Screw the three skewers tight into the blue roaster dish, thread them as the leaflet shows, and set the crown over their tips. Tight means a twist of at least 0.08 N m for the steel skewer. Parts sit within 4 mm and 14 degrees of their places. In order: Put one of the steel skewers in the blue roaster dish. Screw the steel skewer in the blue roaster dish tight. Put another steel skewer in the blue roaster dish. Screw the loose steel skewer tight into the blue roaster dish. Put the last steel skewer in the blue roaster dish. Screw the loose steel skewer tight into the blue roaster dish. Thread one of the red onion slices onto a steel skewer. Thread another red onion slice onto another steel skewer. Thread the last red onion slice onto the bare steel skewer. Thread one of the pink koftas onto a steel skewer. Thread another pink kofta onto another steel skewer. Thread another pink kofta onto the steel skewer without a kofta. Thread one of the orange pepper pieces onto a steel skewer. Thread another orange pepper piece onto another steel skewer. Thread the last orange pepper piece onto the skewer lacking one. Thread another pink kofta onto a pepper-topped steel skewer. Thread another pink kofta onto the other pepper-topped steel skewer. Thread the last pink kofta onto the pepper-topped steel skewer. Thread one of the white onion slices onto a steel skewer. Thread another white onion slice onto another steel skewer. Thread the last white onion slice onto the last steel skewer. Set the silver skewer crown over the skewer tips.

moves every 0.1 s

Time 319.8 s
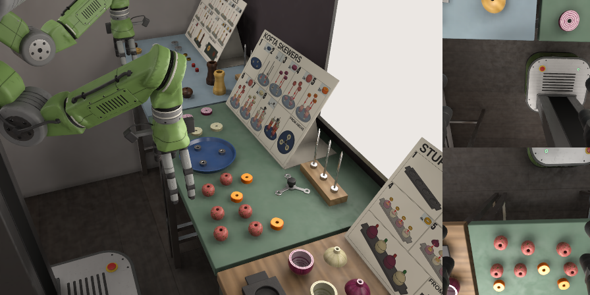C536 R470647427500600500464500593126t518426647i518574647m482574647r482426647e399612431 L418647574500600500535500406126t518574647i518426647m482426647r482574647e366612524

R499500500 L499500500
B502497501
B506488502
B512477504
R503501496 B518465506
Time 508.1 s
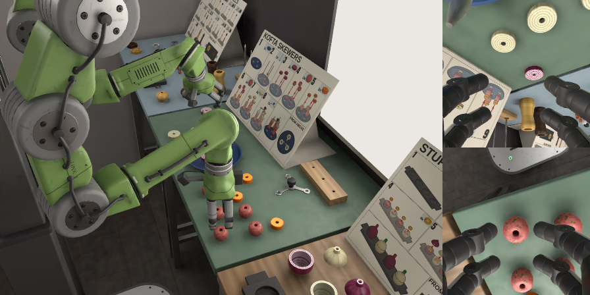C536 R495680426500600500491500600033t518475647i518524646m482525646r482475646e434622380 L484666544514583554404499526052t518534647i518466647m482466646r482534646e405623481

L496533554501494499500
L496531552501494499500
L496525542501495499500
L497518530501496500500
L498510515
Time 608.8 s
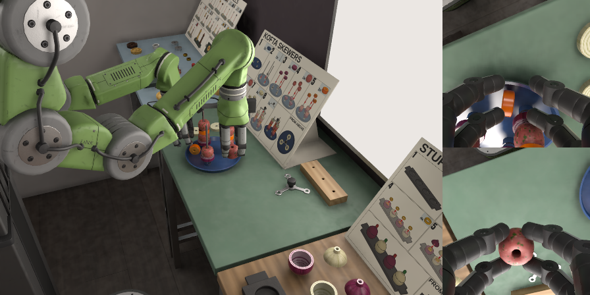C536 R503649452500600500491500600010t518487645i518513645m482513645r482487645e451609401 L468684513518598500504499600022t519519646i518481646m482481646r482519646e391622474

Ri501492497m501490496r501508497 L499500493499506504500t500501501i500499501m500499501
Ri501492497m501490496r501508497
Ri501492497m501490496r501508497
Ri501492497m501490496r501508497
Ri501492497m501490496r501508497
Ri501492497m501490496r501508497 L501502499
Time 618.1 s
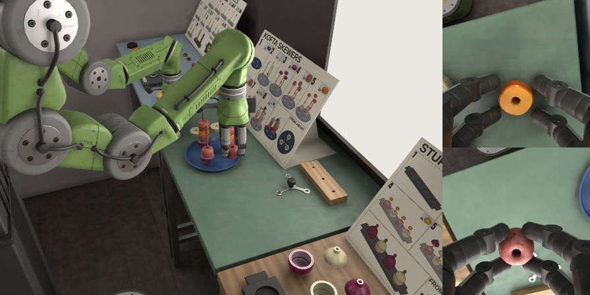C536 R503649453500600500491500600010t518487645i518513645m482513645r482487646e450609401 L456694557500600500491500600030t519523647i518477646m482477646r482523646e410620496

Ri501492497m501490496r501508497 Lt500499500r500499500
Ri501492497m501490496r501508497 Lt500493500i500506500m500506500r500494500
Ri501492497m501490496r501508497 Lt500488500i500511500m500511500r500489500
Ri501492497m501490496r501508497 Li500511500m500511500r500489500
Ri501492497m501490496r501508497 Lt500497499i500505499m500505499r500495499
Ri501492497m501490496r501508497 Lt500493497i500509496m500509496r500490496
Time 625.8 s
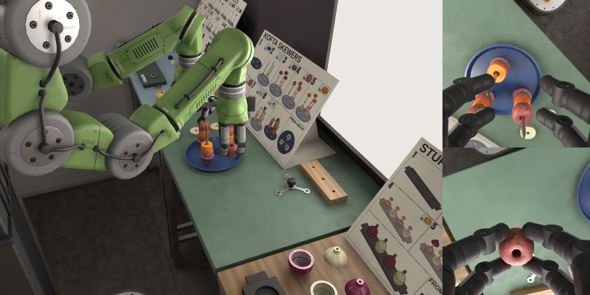C536 R502649455499600500491500600010t518487645i518513645m482513645r482487645e451609401 L475653500501600499411501546042t519529647i518471647m482471647r482529647e406613479

R484497539i501492497m501490496r501508498 L458517532501507501500e471500494
R480499551i501492497m501490496r501508497e505498515 L468529540500508501500e483504497
R478499557i501492497m501490496r501508497 L478536544500508501500
R478499559i501492497m501490496r501508497 L483538544501508501500
R479499556i501492497m501490496r501508497 L486538543501507501500
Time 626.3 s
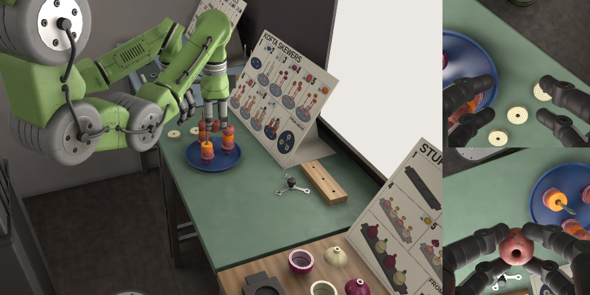C536 R492648483500600499491501600010t518487645i518513645m482513645r482487646e454606417 L461669522500600499419500558042t519529647i518471647m482471647r482529647e398616478

R480500550i501492497m501490496r501508497 L486537542501507500500
R483503537i501492497m501490496r501508497 L488530535502506500500
R489508522i501492497m501490496r501508497 L490522525502504500500
R494508509i501492497m501490496r501508497 L494513513
Ri501492497m501490496r501508497 L497505504
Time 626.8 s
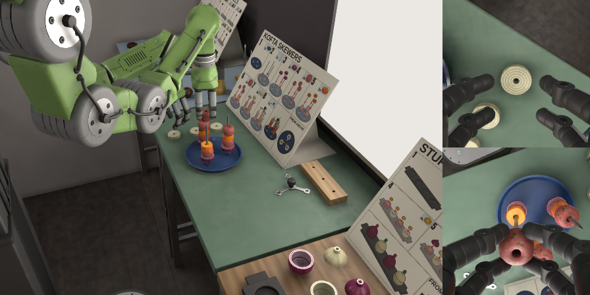C536 R486651497500600499491501600010t518487645i518513645m482513645r482487646e455605428 L457682536500600500423500564042t519529647i518471647m482471647r482529647e401619482

R500500498i501492497m501490496r501508497
Ri501492497m501490496r501508497
Ri501492497m501490496r501508497
Ri501492497m501490496r501508497
R499500499i501492497m501490496r501508497
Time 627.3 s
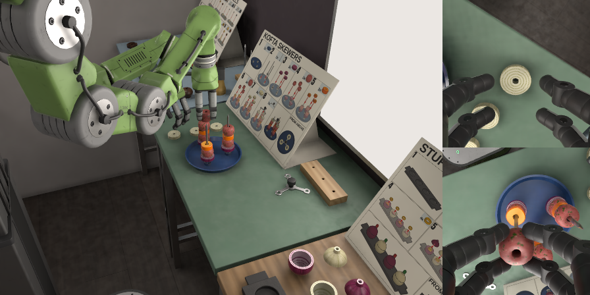C536 R486651497500600500491500600010t518487645i518513645m482513645r482487646e455605428 L457682536500600500423499564042t519529647i518471647m482471647r482529647e401620482

R499501499i501492497m501490496r501508497
Ri501492497m501490496r501508497
R500500499i501492497m501490496r501508497
Ri501492497m501490496r501508497
Ri501492497m501490496r501508497
Ri501492497m501490496r501508497 L500500499
R499503498500499499500i501492497m501490496r501508497 L500508499
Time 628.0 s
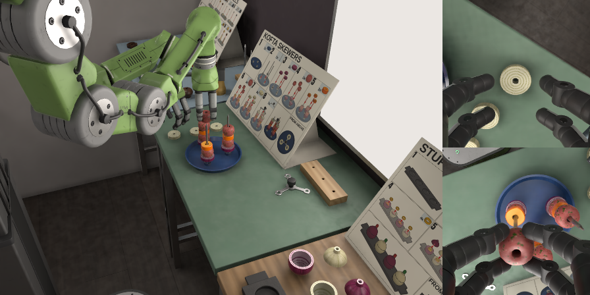C536 R486652497500600500491500600010t518487645i518513645m482513645r482487646e455605428 L457682536500600500423499564042t519529647i518471647m482471647r482529647e401620482

R499508497i501492497m501490496r501508497 L500518499500501500500
R500511498i501492497m501490496r501508497 L500522499
R500512498i501492497m501490496r501508497 L500521499500500499500
R500515499i501492498m501490496r501508497 L500518499
R499520498i501492498m501490496r501508497 L500513499
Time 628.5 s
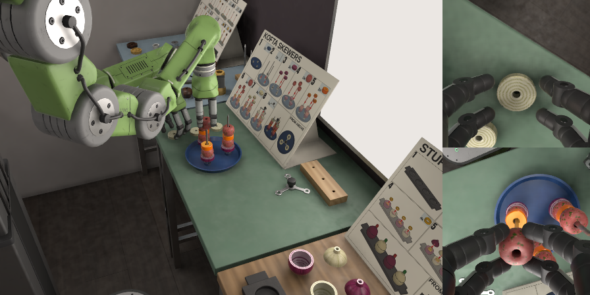C536 R486658497500600500490500600010t518487645i518513645m482513645r482487646e454608428 L457692536500600500423500564042t519529647i518471647m482471647r482529647e402622483

R500524499i501492497m501490496r501508497 L499507499
R500527498i501492497m501490496r501508497
R500524498i501492497m501490496r501508497
R499517499i501492497m501490496r501508497
R499508499i501492497m501490496r501508497
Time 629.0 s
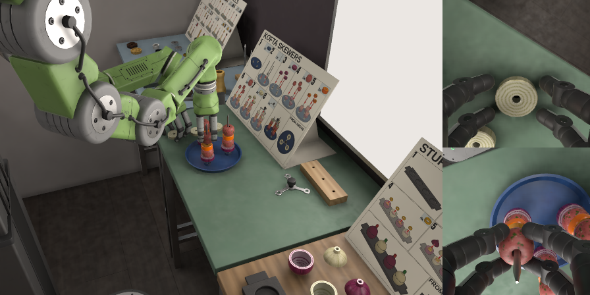C536 R486671497500600499491501600010t518487645i518513645m482513645r482487646e454611427 L457694536500600500423500564042t519529647i518471647m482471647r482529647e402622483

R499503499501500500500i501492497m501490496r501508497
Ri501492497m501490496r501508497
hold
Lt500497500i500502500m500502500r500498500
Lt500492500i500508500m500508500r500492500
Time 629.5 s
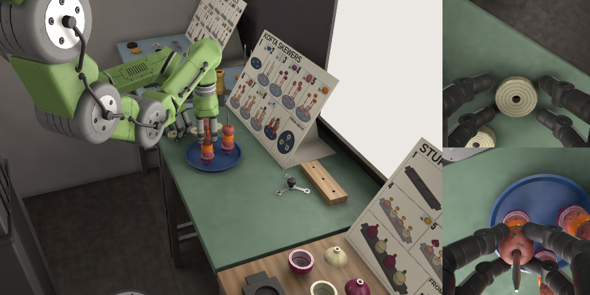C536 R486672497500600500491500600010t518487645i518513645m482513645r482487646e454612426 L457694536500600500423500564040t519528647i518471647m482472647r482528647e402622483

L499500498t500488500i500512500m500512500r500488500
Lt500498499i500504499m500503499r500497499
Lt500494498i500509498m500509498r500491498
Lt500491497i500513496m500513496r500487496
Lt500489497i500514496m500514496r500486496
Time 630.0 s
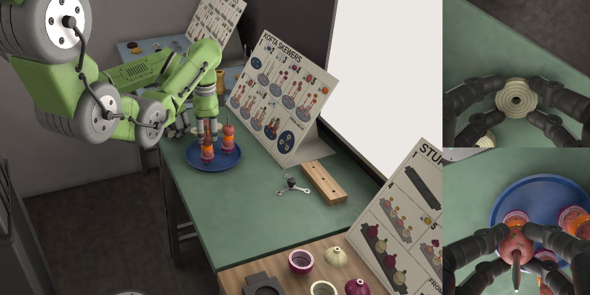C536 R486672497500600500491500600010t518487645i518513645m482513645r482487646e454612426 L457694536500600500423500564019t519518645i518482645m482483645r482517645e402622483

hold
hold
hold
Lm500509497
hold
hold
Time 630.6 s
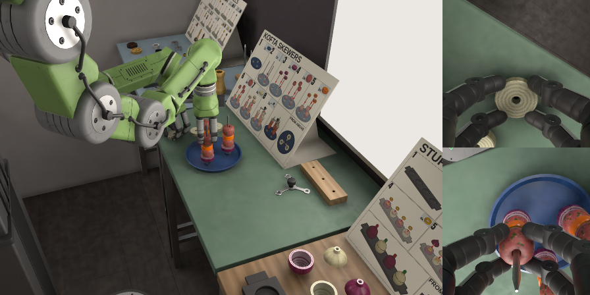C536 R486672497500600500491500600010t518487645i518513645m482513645r482487646e454612426 L457694536500600500423500564019t519517645i518482645m482484645r482516645e402622483

Rt500504498i501496498m501495498r501504498
Rt500499500i500499500m500499500r500501500
Ri500501500m500501500r500499500
Rt500498500i500502500m500502500r500498500
Rt500498500i500502500m500502500r500498500
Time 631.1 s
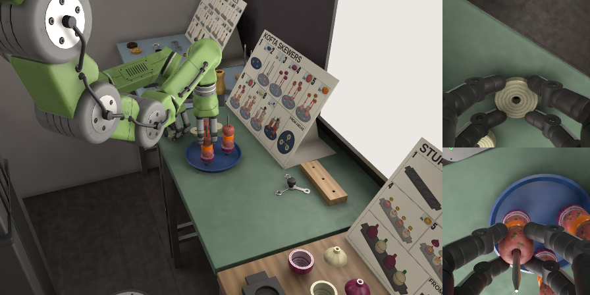C536 R486672497500600500491500600015t518485646i518515646m482515646r482485646e454612426 L457694536500600500423500564019t519517645i518482645m482484645r482516645e402622483

Rt500497500i500503500m500503500r500497500
Rt500491500i500509500m500509500r500490500
Rt500492501i500509501
Rm500507501r500493501
hold
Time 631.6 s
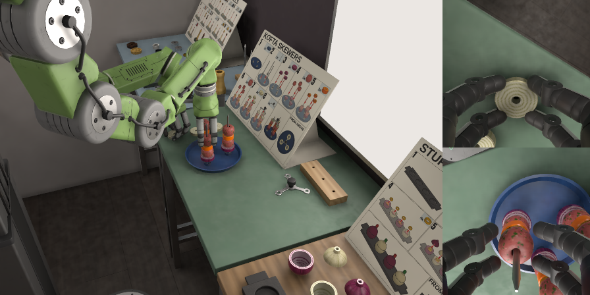C536 R486672497500600500491500600032t518476646i518524646m482523646r482476646e454612426 L457694536500600500423500564019t519517645i518482645m482484645r482516645e402622483

Rt500499500
Rm500501500
R500492498
R500478498
R502464498500499500500
R505455496500497500500
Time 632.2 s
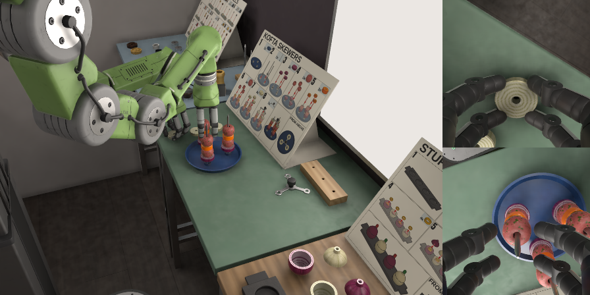C536 R486664497500600500490500599034t518475646i518525647m482525646r482475647e454610427 L457694536500600500423500564019t519517645i518482645m482484645r482516645e402622483

R508461494500489500500
R512476493499478500500
R515490491499469500500
R518496490499466500500
R520500489500466500500 L500492498
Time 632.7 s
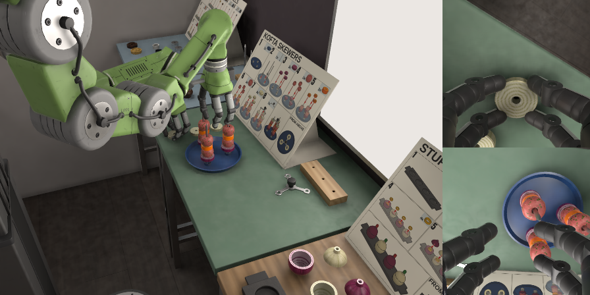C536 R494652493500600500446500584034t518475646i518525647m482525646r482475647e457605426 L457694536500600500423500564019t519517645i518482645m482484645r482516645e402622483

R521502488500466500500 L500479497
R522504487500465500500 L499466491
R523506486500465499500 L498458481
R521507488500466499500 L499455470
R517507490500466500500 L502455461
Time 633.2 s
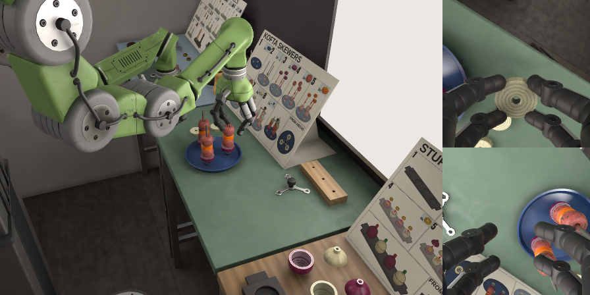C536 R505655488500600500409500541034t518475646i518525647m482525646r482475647e462603424 L457677529501600501423500564019t519517645i518482645m482484645r482516645e398619479

R515506491500466500500 L510457457
R514507491500465499500 L521461457
R515508492500465499500 L533467459
R516509492500466500500 L542472462498500501500
R516509491500466500500 L546476466
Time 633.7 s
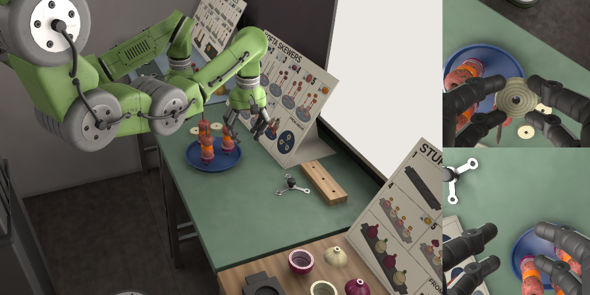C536 R514660483499600500403499474034t518475646i518525647m482525646r482475647e466602424 L472657506500600500423500564019t519517645i518482645m482484645r482516645e401614479

R516510490501466500500 L545480469
R516510491501466499500 L536487474
R516510490500466499500 L524497482
R516510490500465499500 L512503490
R516511490500465499500 L504503496
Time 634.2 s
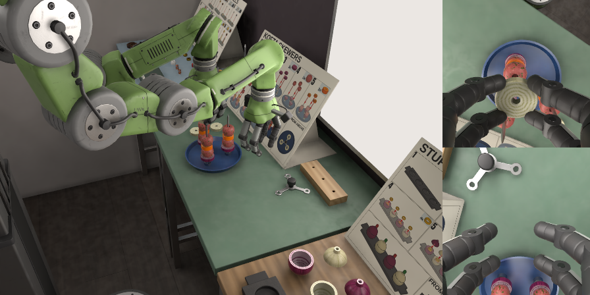C536 R522665479500600500433500426034t518475646i518525647m482525646r482475647e470601423 L486654497499600500423499564019t519517645i518482645m482484645r482516645e414612480

R516511491500466500500
R516511491500466500500
R517511491501466500500
R517511490501465499500
R517510491501465499500
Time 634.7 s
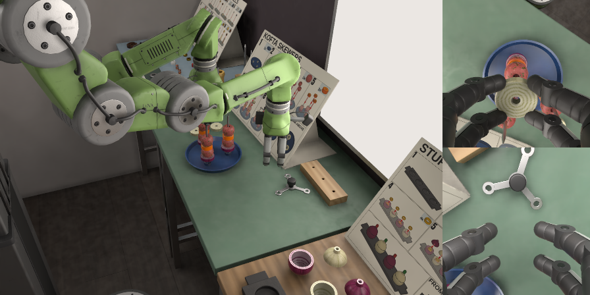C536 R532672475500600500489500401034t518475646i518525647m482525646r482475647e475599423 L486654497500600499423500564019t519517645i518482645m482484645r482516645e414612480

R516511490500466499500
R516510491500467499500 L499499499i501512496m501509497r501491497
R516510491500467500500
R513509493500471500500
R510506494500479499500
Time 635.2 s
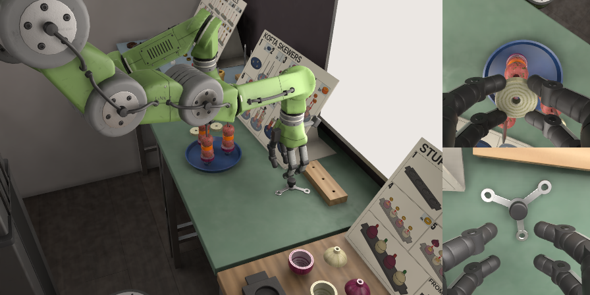C536 R541678470500600499550500414034t518475646i518525647m482525646r482475647e482596424 L486654497500600499423500564019t519517645i518483645m482484645r482517645e414612480

R505503496501488499500 Li501511496m501509497r501490497
R501500498501495500500
hold
R499499499
R499500499500500499500
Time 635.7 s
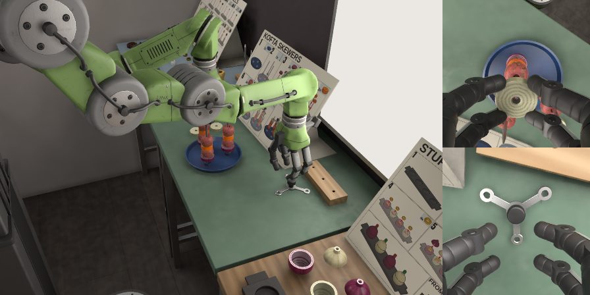C536 R542679469500600500556500417034t518475646i518525647m482525646r482475647e483595423 L486654497500600499423500564019t519517645i518483645m482484645r482517646e414612480

Li501511496m501509497r501490496
R499499499 Li501511496m501509497r501490496
Li501511496m501509497r501490496
L499502499i501511496m501509497r501490497
L498506499i501511496m501509497r501490497
L498510499501500499500i501511496m501509497r501490497
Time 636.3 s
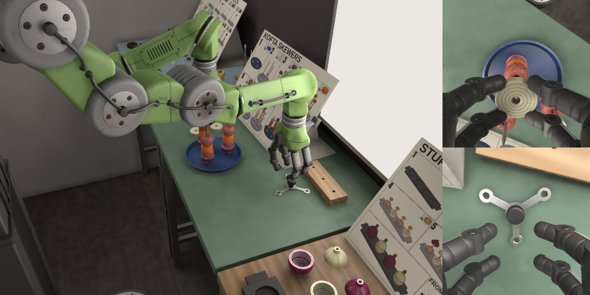C536 R542679469500600500557500418034t518475646i518525647m482525646r482475647e483596423 L486655497500600500423500564019t519517645i518483645m482483645r482517646e414613480

L499512499i501511496m501509497r501490496
L499514500i501511496m501509497r501490496
L499517500i501511496m501509497r501490496e499503500
L499518500500500500500i501511496m501509497r501490496
L499516499i501511496m501509497r501490497
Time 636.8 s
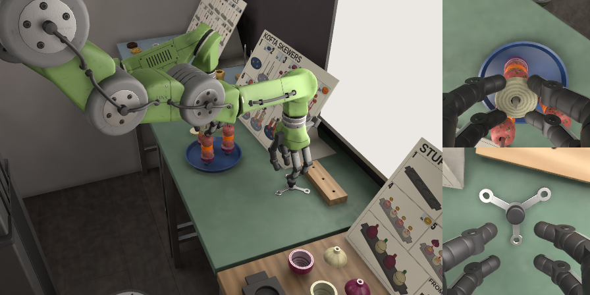C536 R542679469500600500557500418034t518475646i518525647m482525646r482475647e483595423 L486664497500600500423500564019t519517645i518483645m482483645r482516646e412616480

L499511499i501511496m501509497r501490497
L499505499t499492498i502511496m502509497r502490497
Li502511496m502509497r502490496
Li502511496m502509497r502490496
Lt499492497i502511496m502509497r502490496
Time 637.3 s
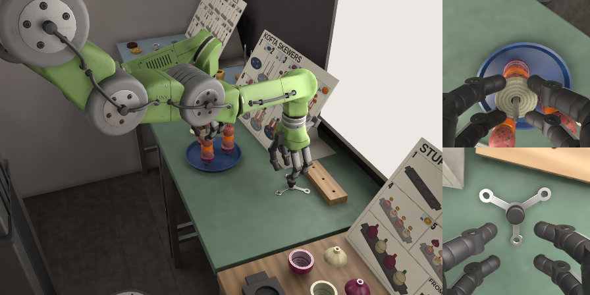C536 R542679469500600500557500418034t518475646i518525647m482525646r482475647e483595423 L486667497500600500423500564019t519517646i518483645m482483645r482516646e412617480

Lt500496498i501506498m501505498r501495498
Lt501500500i500501500m500501500r500500501
L499500499t500501500i500499500m500499500r500501500
Lt500502500i500498500m500498500r500502500
Lt499502500i500498500m500498500
Lt500503500i500497500m500497500r500503500
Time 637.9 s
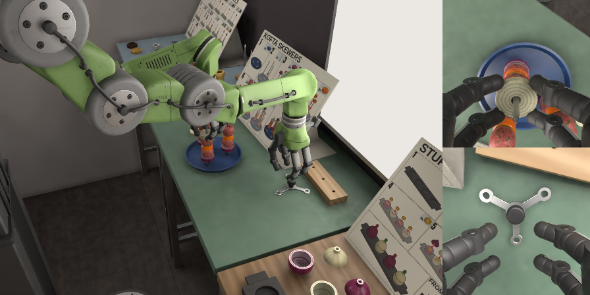C536 R542679469500600500557500418034t518475646i518525647m482525646r482475647e483595423 L486667497500600500423500564023t519520646i518480646m482481646r482519646e412617480

Lt500510500i500490500m500490500r500510500
Lt500509500i500490500m500490500r500511500
Li500493500r500508500
Li500497501m500496501
hold
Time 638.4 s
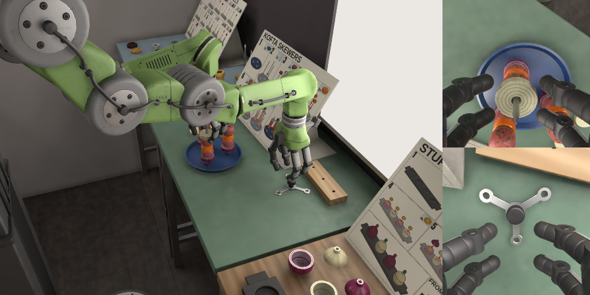C536 R542679469500600500557500418034t518475646i518525647m482525646r482475647e483595423 L486667497500600500423500564043t519529646i518470646m482471646r482529646e412617480

hold
L499492500
L499480500
L500469506
L502464518
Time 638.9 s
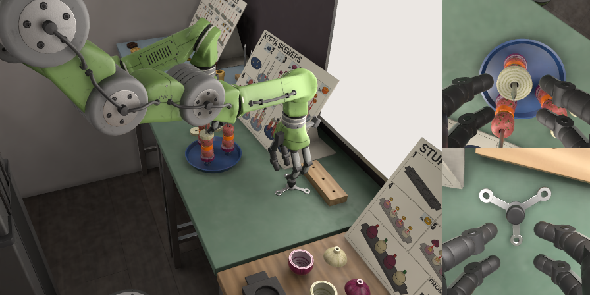C536 R542679469500600500557500418034t518475646i518525647m482525646r482475647e483595423 L486658499501600500423500564043t519529646i518470647m482470647r482529646e412614480

L504471534
L505488548
L506506555
L506519555
L505529550
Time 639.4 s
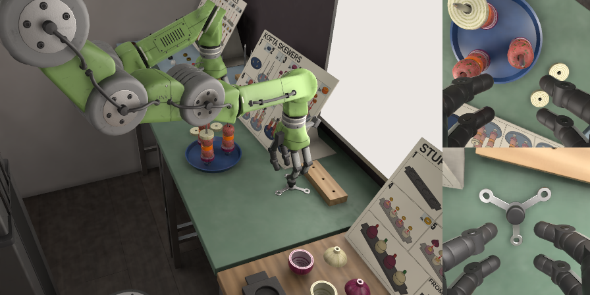C536 R542679470500600500557500418034t518475646i518525647m482525646r482475647e483595423 L490658525500600499423500564043t519529646i518470647m482470647r482529646e421610489

R499499499 L504536545
L503541540
L503542537
L503537531
L503529523
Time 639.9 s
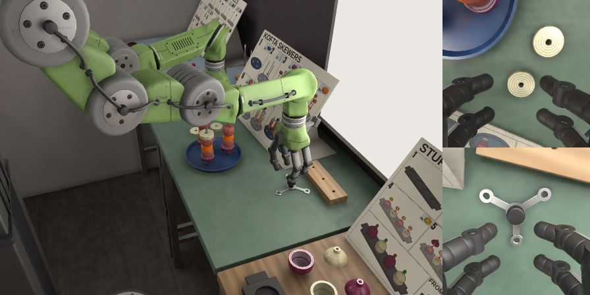C536 R542679470500600500557500418034t518475646i518525647m482525646r482475647e483595423 L492678545499600499423500564043t519529646i518470647m482470647r482529646e428612500

L501518514
L500507505
hold
hold
hold
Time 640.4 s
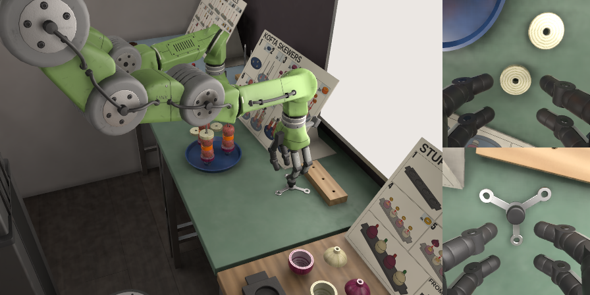C536 R542679469500600500557500418034t518475646i518525647m482525646r482475647e483595423 L492682547500600500423500564043t519529646i518470647m482470647r482529646e429612502

L500510499t500498500i500504499m500504499r500497500
L501520499t500494499i500510498m500509498r500492499
L500523498t500499500i500503499m500503499r500498500
L500521499t500501501i500498501m500498501r500502501
L499517498t500503501i500495501m500495501
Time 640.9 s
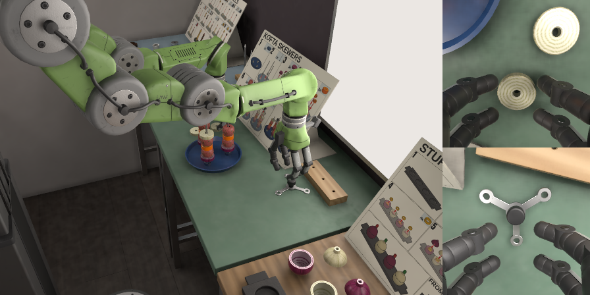C536 R542679470500600500557500418034t518475646i518525647m482525646r482475647e483595423 L492691547500600500423500564036t519527646i518475646m482475646r482526646e431613502

L499512499
L499506498r500501500
L499501499
hold
L499500499
Lt500497500i500503500m500503500r500497500
Lt500491500i500508500m500508500r500492500
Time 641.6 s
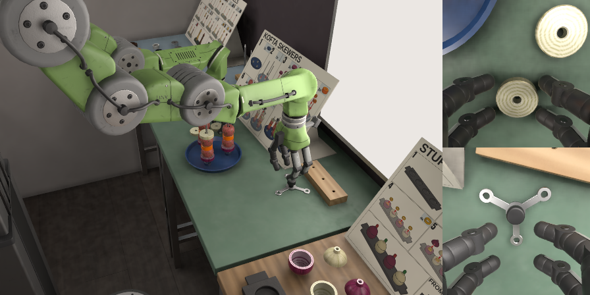C536 R542679469500600500557500418034t518475646i518525647m482525646r482475647e483595423 L492694547500600500423500564041t519528647i518472646m482471646r482528647e431613503

Li500509500m500509500r500491500
L498500499t500496499i500506499m500506499r500494499
Lt500492498i500511497m500511497r500488497
L499500499t500490496i500514495m500514495r500486495
Lt500491497i500512496m500512496
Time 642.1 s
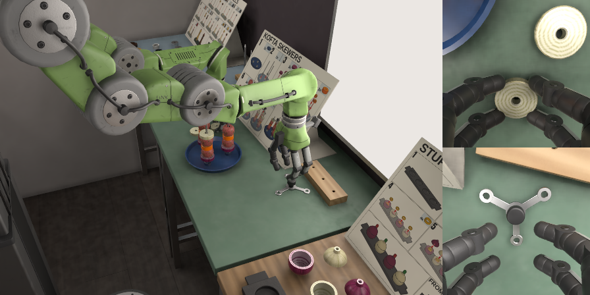C536 R542679470500600500557500418034t518475646i518525647m482525646r482475647e483595423 L492694547500600500423500564021t519519646i518482645m482482645r482518645e431613503

hold
Li500510497
hold
Lm500508498
L499496499
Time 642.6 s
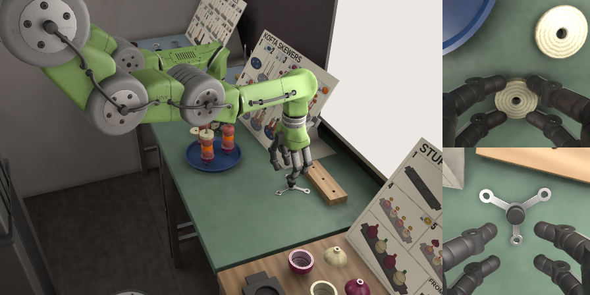C536 R542679470500600500557500418034t518475646i518525647m482525646r482475647e483595423 L492694547500600500423500564017t519516645i518483645m482484645r482517645e431613503

L500484498
L500470496
L502458486
L505452475
L508449466
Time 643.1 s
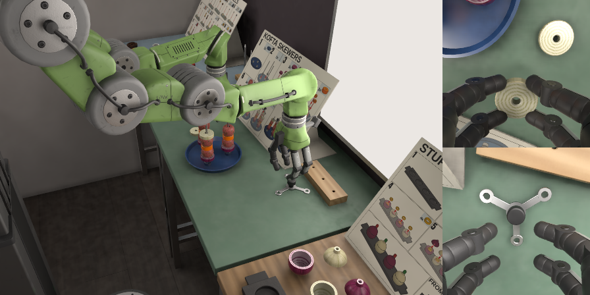C536 R542679470500600500557500417034t518475646i518525647m482525646r482475647e483595423 L494679542501600501423500564017t519516645i518483645m482484645r482517645e428613498

L510448460
L511449457
L511453455e507484486
L511463452
L511476453
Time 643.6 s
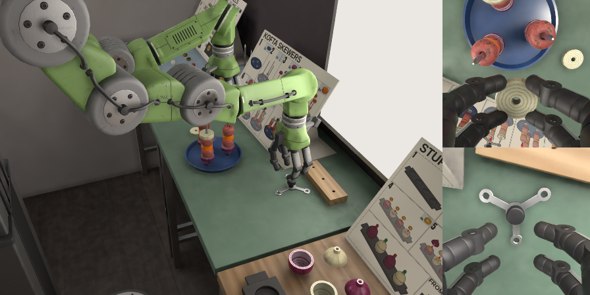C536 R542679469500600500557500418034t518475646i518525647m482525646r482475647e483595423 L499654520501600501423500564016t519515645i518483645m482484645r482517645e429608490

L508494464499499501500
L505506478t499496499i500511496r500489496
L502508490
L500503496
hold
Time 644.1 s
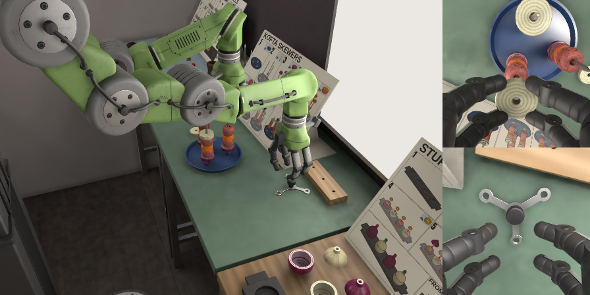C536 R542679469500600500557500418034t518475646i518525647m482525646r482475647e483595423 L502655509500600500423500563016t519515645i518483645m482485645r482517645e430608487

Lr500490497
hold
hold
L499504500500501500500
L499509500r500489496
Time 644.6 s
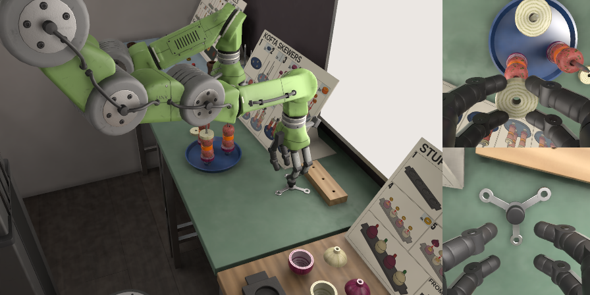C536 R542679469500600500557500418034t518475646i518525647m482525646r482475647e483595423 L502655509500600500423500564016t518515645i518483645m482486645r482517645e430609487

L499511500
L499511499t500497499i500510497
L498515499
L499518499
L499517500
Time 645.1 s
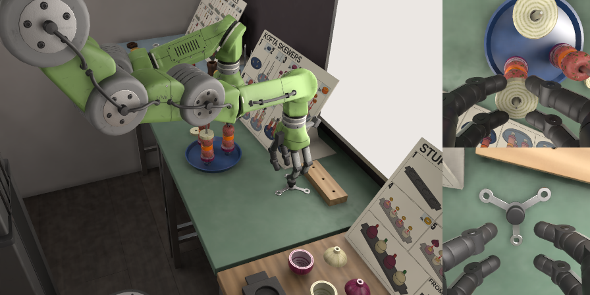C536 R542679469500600500557500418034t518475646i518525647m482525646r482475647e483595423 L502663509500600500423500564016t519515645i518483645m482486645r482517645e429612487

L499513500
L499508499
L499502499
hold
hold
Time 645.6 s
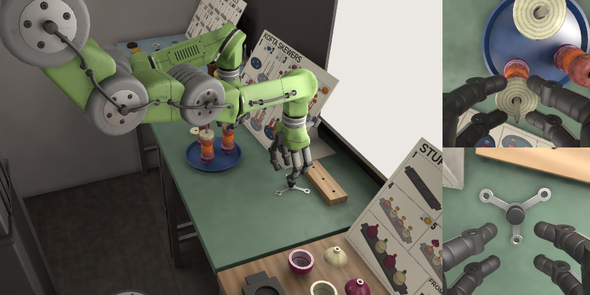C536 R542679469500600500557500418034t518475646i518525647m482525646r482475647e483595423 L502667509500600500423500564017t519517646i518484645m482484645r482517645e428613486

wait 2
Lt500497499i500505498m500504498r500495498
Lt500499500i500501500m500501500r500499500
L499500500t500501500i500499500m500499500r500501500
Lt500502500i500498500m500498500r500502500
Lt500503500i500498500m500498500r500502500
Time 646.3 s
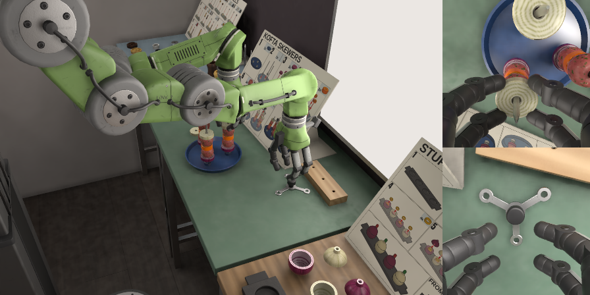C536 R542679469500600500557500418034t518475646i518525647m482525646r482475647e483595423 L502667510500600500423500564021t519518646i518482646m482483645r482519646e428613486

Lt500503500i500497500m500497500r500503500
Lt499510500i500491500m500489500r500510500
Li500489501m500489501r500510501
Li500492501r500507501
L499499499t500502501m500496501
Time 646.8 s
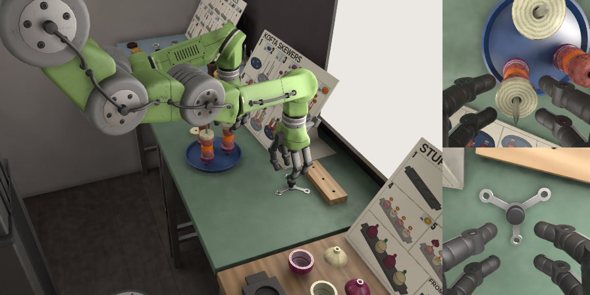C536 R542679469500600500557500418034t518475646i518525647m482525646r482475647e483595423 L502667510500600500423500564041t519529646i518472646m482472646r482528646e428613486

hold
hold
L499491499
L499478499
L494467506501498500500
